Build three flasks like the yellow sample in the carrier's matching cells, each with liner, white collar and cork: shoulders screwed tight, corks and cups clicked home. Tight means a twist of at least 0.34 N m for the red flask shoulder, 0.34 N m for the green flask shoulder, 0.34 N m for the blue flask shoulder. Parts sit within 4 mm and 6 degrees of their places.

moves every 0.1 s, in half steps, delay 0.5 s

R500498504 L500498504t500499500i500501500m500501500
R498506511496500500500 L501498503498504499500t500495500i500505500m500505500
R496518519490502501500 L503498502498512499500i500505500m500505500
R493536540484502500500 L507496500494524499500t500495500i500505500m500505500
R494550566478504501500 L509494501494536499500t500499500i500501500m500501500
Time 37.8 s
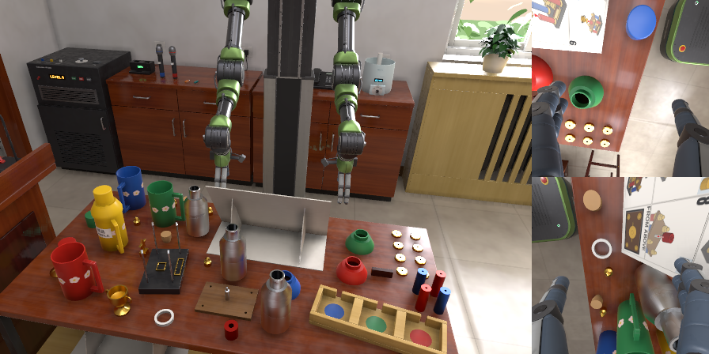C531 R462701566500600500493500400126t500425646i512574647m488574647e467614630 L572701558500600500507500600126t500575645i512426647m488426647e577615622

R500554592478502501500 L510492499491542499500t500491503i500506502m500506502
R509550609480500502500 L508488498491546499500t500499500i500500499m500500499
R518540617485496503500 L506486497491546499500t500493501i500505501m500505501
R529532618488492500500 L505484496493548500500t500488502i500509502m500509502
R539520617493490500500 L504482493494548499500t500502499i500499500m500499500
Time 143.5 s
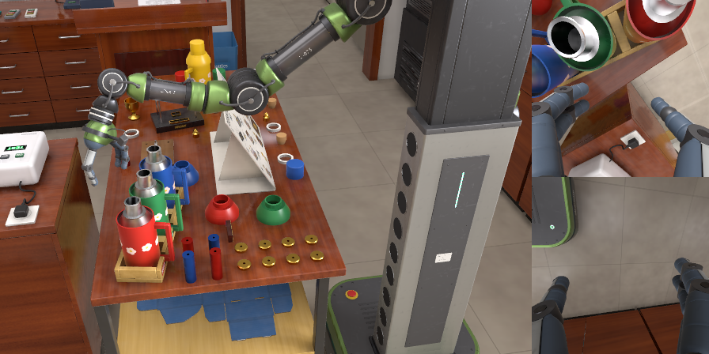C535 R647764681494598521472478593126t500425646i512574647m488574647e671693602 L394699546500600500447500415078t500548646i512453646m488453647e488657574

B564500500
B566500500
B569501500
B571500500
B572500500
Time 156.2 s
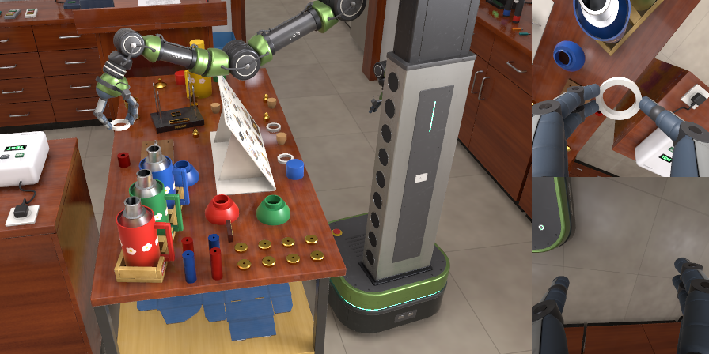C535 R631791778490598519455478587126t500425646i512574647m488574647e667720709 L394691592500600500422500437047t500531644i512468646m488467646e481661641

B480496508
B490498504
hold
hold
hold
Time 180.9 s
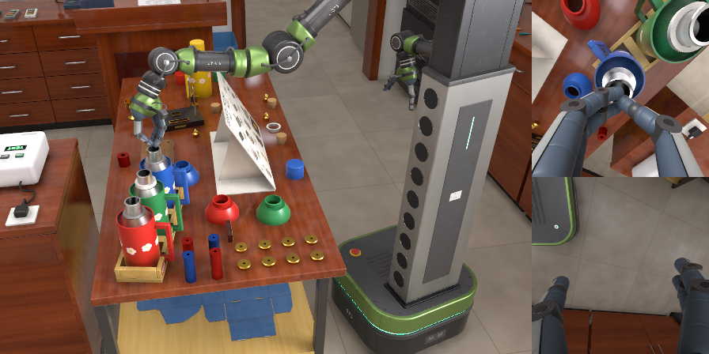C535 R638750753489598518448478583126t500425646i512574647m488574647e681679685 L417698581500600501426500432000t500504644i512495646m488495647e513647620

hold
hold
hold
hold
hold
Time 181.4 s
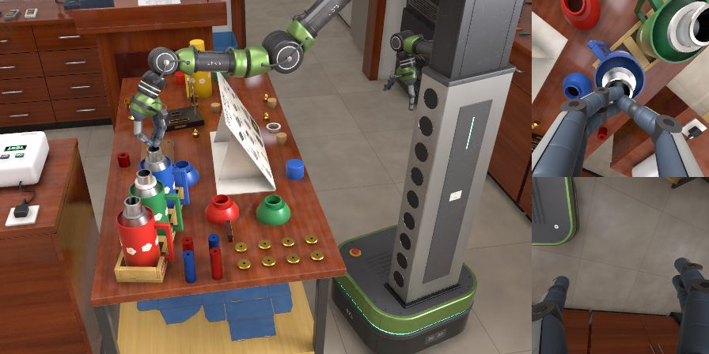C535 R638750753489598518448478583126t500425646i512574647m488574647e681679685 L417698581500600501426500432000t500504644i512496646m488495647e513647620

hold
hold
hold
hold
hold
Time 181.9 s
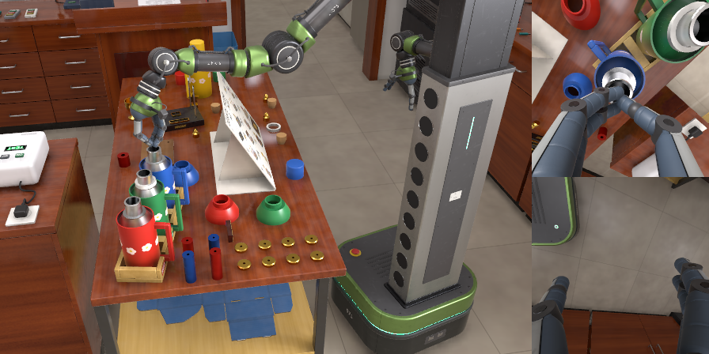C535 R638750753489598518448478583126t500425646i512574647m488574647e681679685 L417698581500600501426500432000t500504644i512496646m488495647e513647620

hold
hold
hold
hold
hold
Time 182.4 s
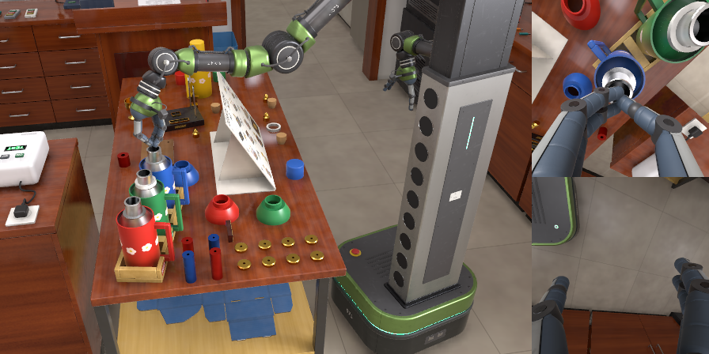C535 R638750753489598518448478583126t500425646i512574647m488574647e681679685 L417698581500600501426500432000t500504644i512496646m488495647e513647620

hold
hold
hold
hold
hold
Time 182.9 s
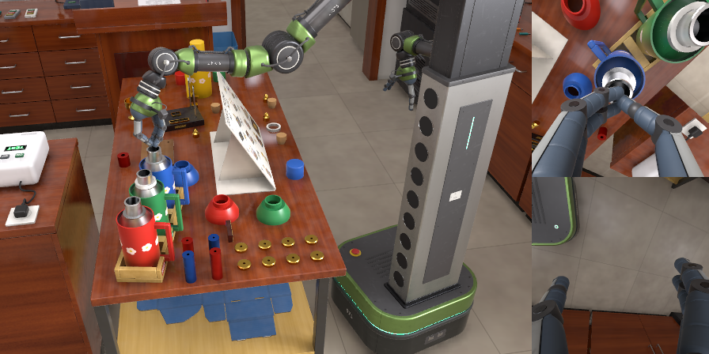C535 R638750753489598518448478583126t500425646i512574647m488574647e681679685 L417698581500600501426500432000t500504644i512496646m488495647e513647620

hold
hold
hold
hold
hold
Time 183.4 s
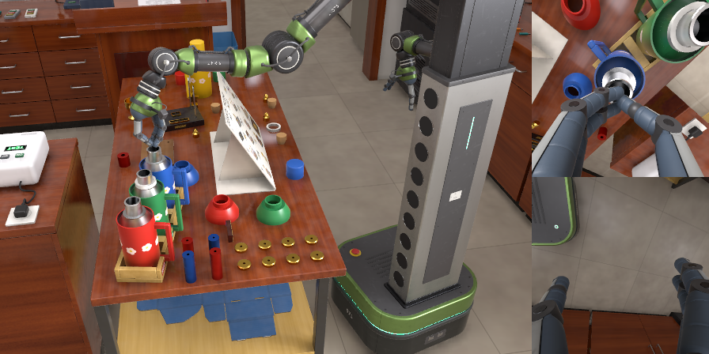C535 R638750753489598518448478583126t500425646i512574647m488574647e681679685 L417698581500600501426500432000t500504644i512496646m488495647e513647620

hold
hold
L518484521500498500500t500502501i500498500m500498500
L535472544500496500500t500519503i500482502m500482502
L555458572500494500500t500532503i500468502m500468502
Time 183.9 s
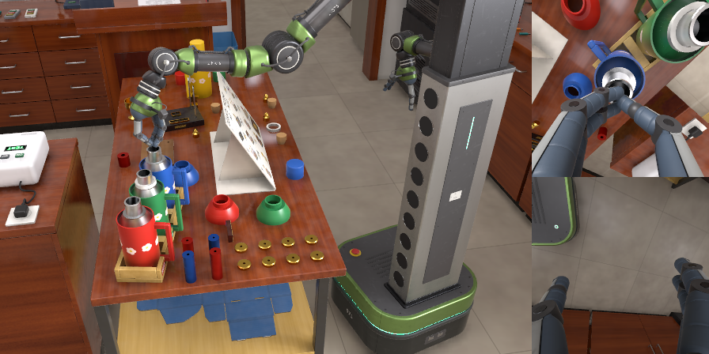C535 R638750753489598518448478583126t500425646i512574647m488574647e681679685 L417698581500600501426500432000t500504644i512496646m488495647e513647620

L566450588500492500500t500535501i500463500m500464500
L573444599500490500500t500529498i500471498m500472498
L575442602499488498500t500517498
L577442600500490497500
L573444596500490497500
L562454581500492497500i500499500
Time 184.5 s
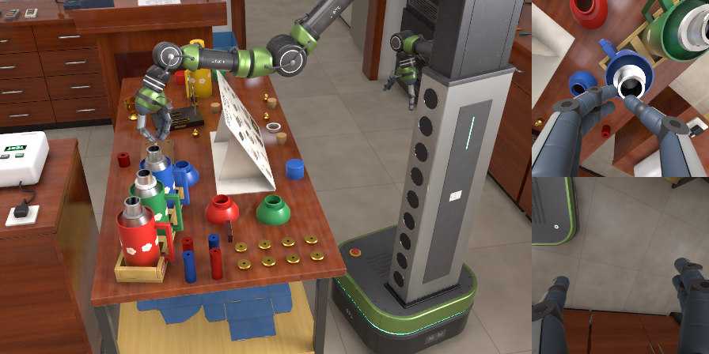C535 R638750753489598518448478583126t500425646i512574647m488574647e681679685 L421695587499600501427500431021t500519647i512482648m488481648e516652623

L547464563500492497500
L529478536
hold
L507496505
hold
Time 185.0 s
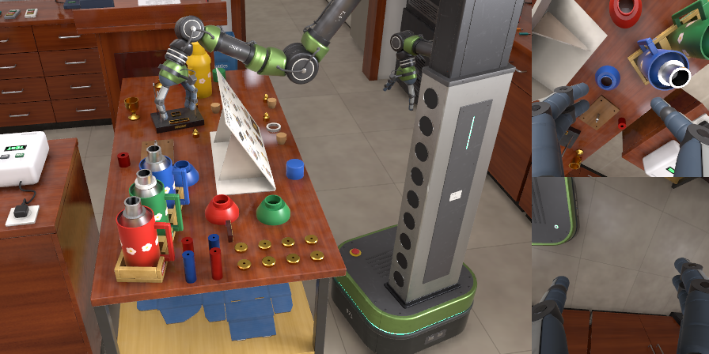C535 R638750753489598518448478583126t500425646i512574647m488574647e681679685 L436684607499600500432499426077t500548646i512453646m488453647e527662633

hold
hold
hold
hold
L504496499
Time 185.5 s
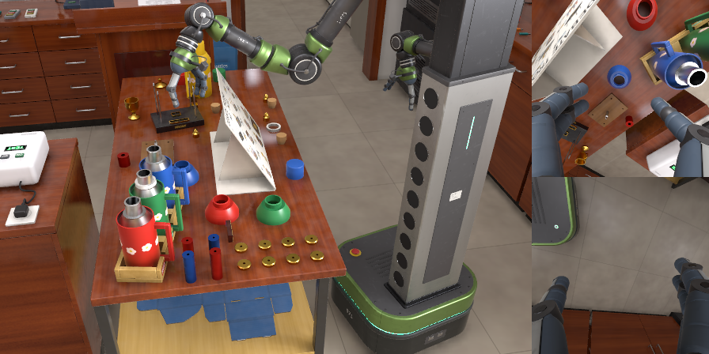C535 R638750753489598518448478583126t500425646i512574647m488574647e681679685 L441680615500600500435500424078t500548646i512453646m488453646e529664636

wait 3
R496500495498492504500
R488498489495484510500
R477498483492474515500
R470496478489468520500
R468496475488462523500
R468494472488460526500
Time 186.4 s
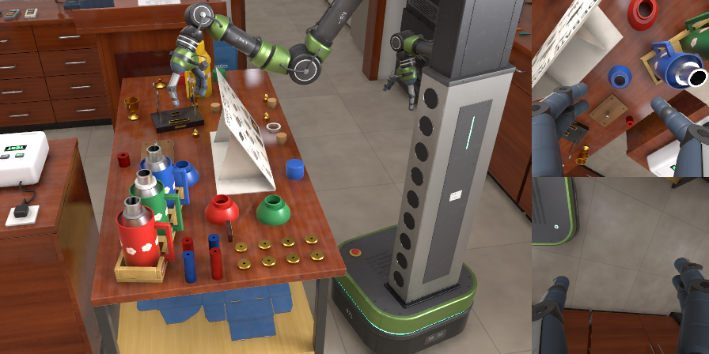C535 R638750753489598518448478583126t500425646i512574647m488574647e681679685 L442679615500600500435500424078t500548646i512453646m488453646e529664636

R469492471488460526500
R470490468488460526500
R472490468490460525500
R474488467490458525500
R475486466490458525500
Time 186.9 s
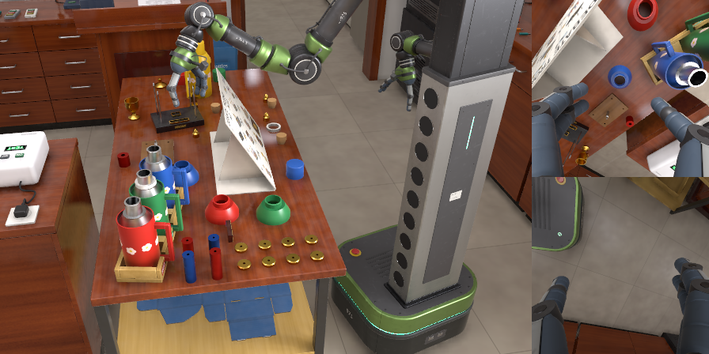C535 R633750750476597510437477574126t500425646i512574647m488574647e681679685 L442679615500600500435500424078t500548646i512453646m488453646e529664636

R478486466490458525500
R481484466490460525500
R483484465491460526500
R485482465491460526500
R487482464491458526500
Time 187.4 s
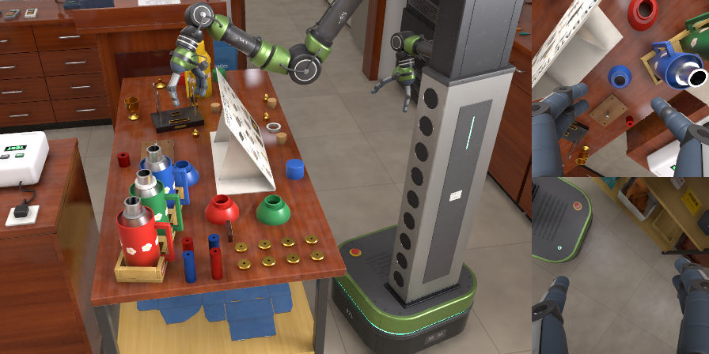C535 R626748743459591494423469556126t500425646i512574647m488574647e681679685 L442679615500600500435500424078t500548646i512453646m488453646e529664636

R490480464491458526500
R493480464491458526500
R495480464491460526500
R497480466492460528500
R500480466492460528500
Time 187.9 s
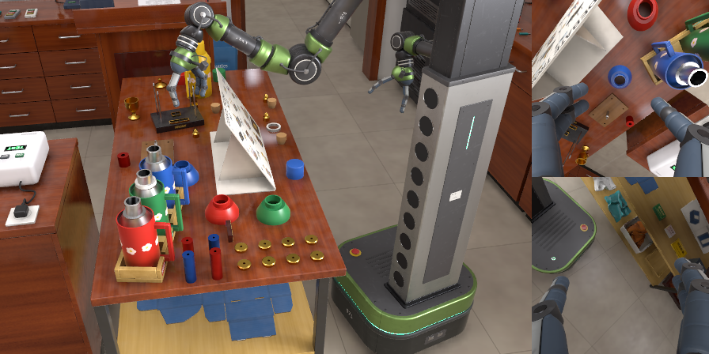C535 R621744736448582474416458535126t500425646i512574647m488574647e681679685 L442679615500600500435500424078t500548646i512453646m488453646e529664636

R501480467494460527500
R504480468494460527500
R505480469495460525500
R507482475496466522500
R507486481496474517500
